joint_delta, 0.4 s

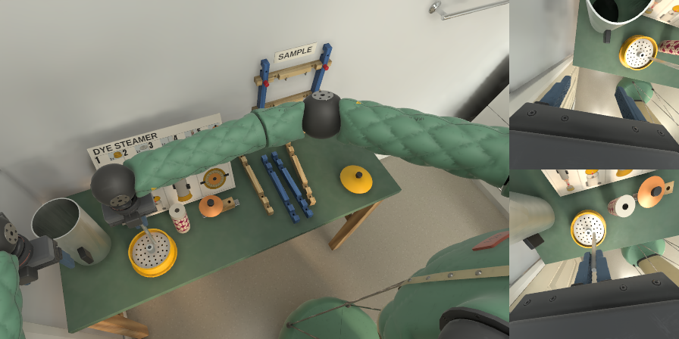R joints 71 -14 -86 69 -111 91 -85, 678 418 264, 0 -1 -100, -23 -97 1, 9. L joints 18 67 -14 103 69 -100 4, 667 634 313, 0 0 -100, -22 -97 0, 82. Torso joints 902. Base. Camera 279 400 1051, 39 -36 -85, -60 -80 6

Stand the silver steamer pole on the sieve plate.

R501495500491499497497491 L499500500499500501499500 B500500500
